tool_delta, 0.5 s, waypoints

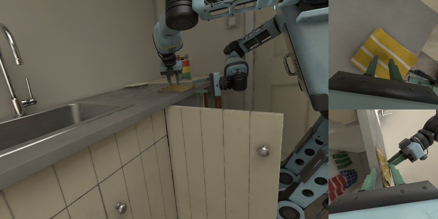R 145 139 879, -95 5 30, -5 -100 1, 40. L 41 117 946, 10 88 46, 98 1 -22, 31. Base. Camera 1064, -3 26 96, 99 12 0

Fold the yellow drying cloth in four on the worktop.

R503501512 L496499509 B500500500
